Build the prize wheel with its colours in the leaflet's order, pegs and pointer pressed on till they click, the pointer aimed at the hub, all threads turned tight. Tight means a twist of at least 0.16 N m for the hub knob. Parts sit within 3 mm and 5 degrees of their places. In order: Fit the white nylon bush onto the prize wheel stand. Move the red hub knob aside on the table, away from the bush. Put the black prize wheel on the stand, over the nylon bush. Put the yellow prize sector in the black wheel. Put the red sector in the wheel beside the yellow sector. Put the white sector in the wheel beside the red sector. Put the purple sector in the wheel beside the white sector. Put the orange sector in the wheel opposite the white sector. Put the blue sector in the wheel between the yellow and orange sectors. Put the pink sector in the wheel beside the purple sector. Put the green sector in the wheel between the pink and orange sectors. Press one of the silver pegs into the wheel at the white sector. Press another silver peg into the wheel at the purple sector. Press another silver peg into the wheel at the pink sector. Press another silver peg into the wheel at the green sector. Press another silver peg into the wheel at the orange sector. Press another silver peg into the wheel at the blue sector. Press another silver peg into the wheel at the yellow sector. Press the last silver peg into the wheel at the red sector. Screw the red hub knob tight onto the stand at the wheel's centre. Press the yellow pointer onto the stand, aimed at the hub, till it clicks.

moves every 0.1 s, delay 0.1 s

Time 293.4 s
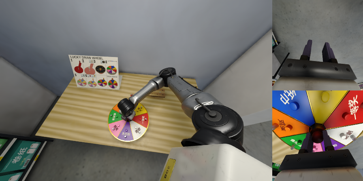C556 R486663301499600500586501448031e552610348 L412640192500600500600500493034e415576113 E444557

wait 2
R500500500500511500500
R500500500500523500500e500502499
R500500500499535500500
R499500500499543500500
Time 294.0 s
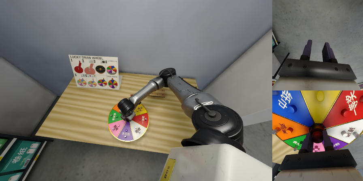C556 R486663301500600500572501431031e553611348 L412640192500600500600500493034e415576113 E444557

R499500500500546500500
R499500500500547500500
R499500500499548500500
R499500500499548500500
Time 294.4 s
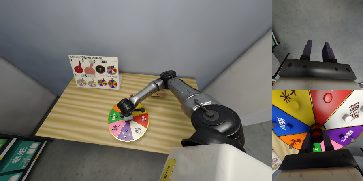C556 R486663301500600500512501401031e554616345 L412640192500600500600500493034e415576113 E444557

R499500500499547500500
R499500500499547500500
R499500500499547501500
R499500501499546501500e505509494
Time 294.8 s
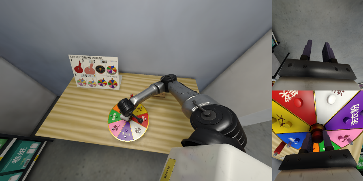C556 R486663301500600500446500416031e556621342 L412640192500600500600500493034e415576113 E444557

R499500501499539500500
R499500501500530500500
R499500501500522501500
R499500501500518501500
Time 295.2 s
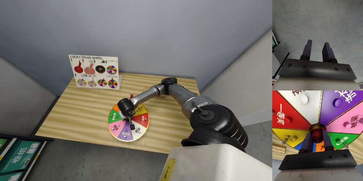C556 R486663301500600500411500455031e557624340 L412640192500600500600500493034e415576113 E444557

R500500501500520500500
R500500501500524501500
R499500501500526501500
R500500501500527500500
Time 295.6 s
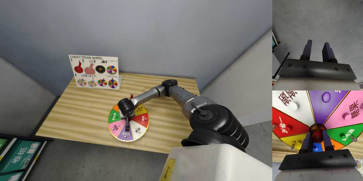C556 R486663301500600500401500484031e558627338 L412640192500600500600500493034e415576113 E444557

R500500500500528500500
R500500500500528500500
R500500500500528500500
R500500500500526500500
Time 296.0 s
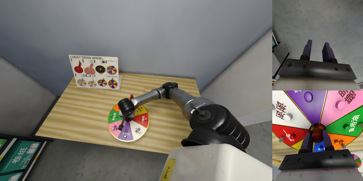C556 R486663301500600500403500523032e559631335 L412640192500600500600500493034e415576113 E444557

R499500500500522500500
R499500500500517500500
R499500500500510501500
hold
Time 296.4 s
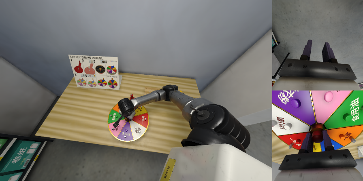C556 R486663301500600500413500549031e560633332 L412640192500600500600500493034e415576113 E444557

hold
R499501500500501500500
hold
hold
R499500500500500500500
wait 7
R499500500500500500513
hold
hold
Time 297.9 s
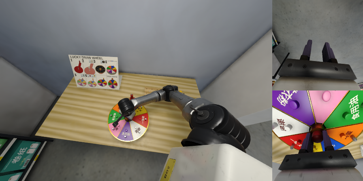C556 R486663301500600500414500550033e559633332 L412640192500600500600500493034e415576113 E444557

hold
hold
R501500500
hold
hold
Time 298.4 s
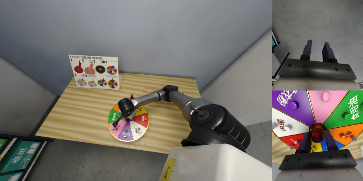C556 R486663301500600500414500550044e560633332 L412640192500600500600500493034e415576113 E444557

hold
R500497500
R500493501
R503487508500499500500
R509484518500496500500
R518486532500492500500
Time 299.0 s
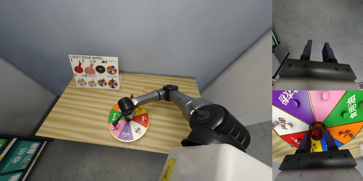C556 R487659303500600500413500549044e561630335 L412640192500600500600500493034e415576113 E444557

R528490542500489500500
R537494547500487500500
R542496547500486500500
R546499545500485500500
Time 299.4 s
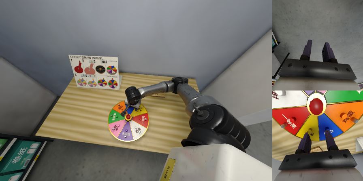C556 R500656320500600500406500534044e581614343 L412640192500600500600500493034e415576113 E444557

R549501542500485500500
R552502539500486500500
R553503537500486500500
R554504535500485500500
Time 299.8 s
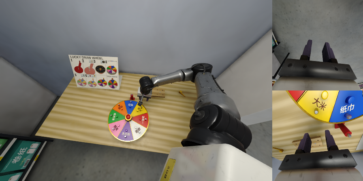C556 R521656338500600500401500513044e602585345 L412640192500600500600500493034e415576113 E444557

R555505534500485500500
R557506532500486500500
R557507529500486500500e503444493
R558508527500485500500e502457492
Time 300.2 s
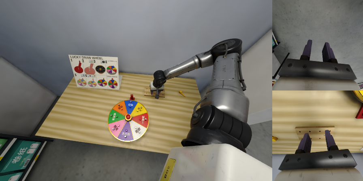C556 R545659352500600500400500491044e606556343 L412640192500600500600500493034e415576113 E444557

R559509525500485500500
R560510522500486500500
R560511519500486500500
R561512516501485500500
